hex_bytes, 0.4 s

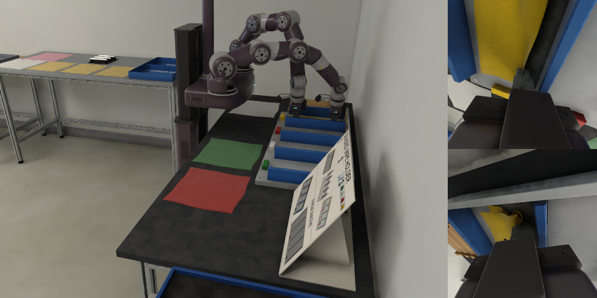R 539 688 1702, 7 96 27, -25 27 -93, 2. L 364 688 1752, 8 96 26, -25 28 -93, 2. Base. Camera 1567, 0 44 90, 100 0 0

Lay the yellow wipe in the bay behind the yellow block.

8077DC7E9800800800D8A8097DC7E1800800800D91800800800
